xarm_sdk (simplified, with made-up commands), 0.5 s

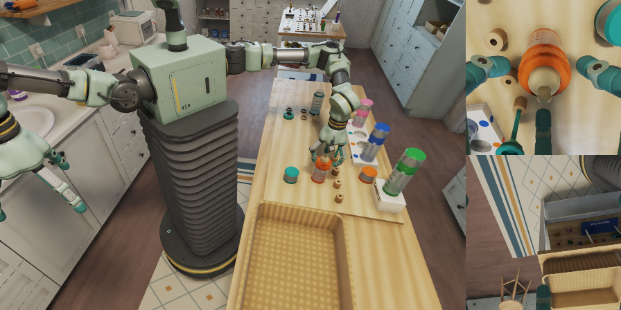R 321 -469 393, 0 0 -100, 0 100 0, 142, tips 0 -82 147, 71 41 147, -71 41 147. L 465 329 134, 0 0 -100, -49 -87 0, 70, tips 0 43 146, 37 -22 146, -37 -21 146. Base. Camera 787 -364 780, -58 45 -68, 61 79 0
right.set_servo_cartesian([321.2, -468.5, 393.0, 179.9, 0.0, 180.0])
right.set_gripper_position(850)
right.move_thumb(0.0, -81.8, 146.7)
right.move_index(70.7, 40.8, 146.7)
right.move_middle(-70.7, 40.8, 146.7)
left.set_servo_cartesian([464.7, 329.5, 134.4, -180.0, -0.3, -29.3])
left.set_gripper_position(416)
left.move_thumb(0.0, 43.2, 146.1)
left.move_index(36.9, -21.9, 146.2)
left.move_middle(-36.6, -21.2, 146.3)
base.move(0.0, 0.0, 0.0)

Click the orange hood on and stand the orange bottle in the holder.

right.set_servo_cartesian([321.2, -468.5, 392.9, 180.0, 0.1, 179.9])
left.set_servo_cartesian([500.0, 374.1, 166.3, -180.0, 0.2, 12.8])
left.set_gripper_position(430)
left.move_thumb(0.0, 44.3, 146.3)
left.move_index(38.2, -22.5, 146.5)
left.move_middle(-37.5, -21.9, 146.6)
base.move(-0.1, 0.1, 0.0)
